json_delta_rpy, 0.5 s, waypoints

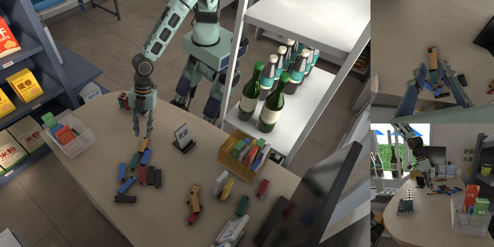R 589 205 69, 28 18 -94, -65 76 -5, 34. Base. Camera 874 769 866, -43 -47 -77, -74 67 0

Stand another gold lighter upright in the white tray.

{"arm": {"position": {"x": 0.2, "y": 3.6, "z": -42.7}, "rotation": {"roll": 2.9, "pitch": 1.1, "yaw": -7.5}}}
